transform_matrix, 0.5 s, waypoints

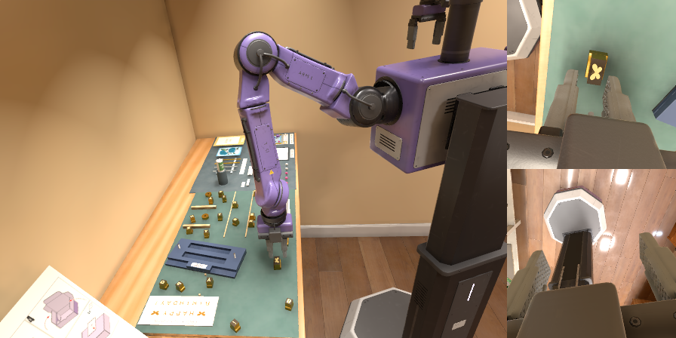R 376 -196 498, 0 0 -100, 0 -100 0, 94. L 38 503 65, 0 0 -100, 31 95 0, 28. Base. Camera -594 673 729, 85 -18 -50, -26 -96 -11
right matrix: 1.000 0.001 0.000 0.376 0.001 -1.000 0.002 -0.196 0.000 -0.002 -1.000 0.498; gripper: 0.094
left matrix: -0.950 0.311 -0.002 0.038 0.311 0.950 -0.003 0.503 0.001 -0.004 -1.000 0.065; gripper: 0.028
base: 0.000 0.000 0.000

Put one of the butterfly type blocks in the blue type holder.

left matrix: -0.953 0.303 0.004 0.034 0.303 0.953 -0.008 0.510 -0.006 -0.006 -1.000 0.056
